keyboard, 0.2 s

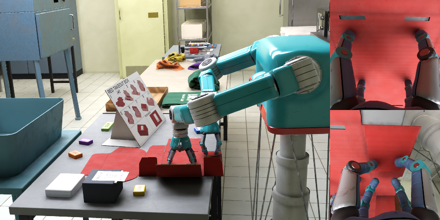R 159 685 1720, -1 96 -28, 67 -20 -72, 40, tips 0 -27 123, 33 0 123, 0 27 123, -26 0 123. L 34 701 1631, 0 100 0, -75 0 -66, 126, tips 0 73 123, 73 0 123, 0 -73 123, -73 0 123. Base. Camera 714, -1 28 96, 100 4 0

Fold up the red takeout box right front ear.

R> r10 w1 index -3 0 0 L> x8 ring 1 0 0
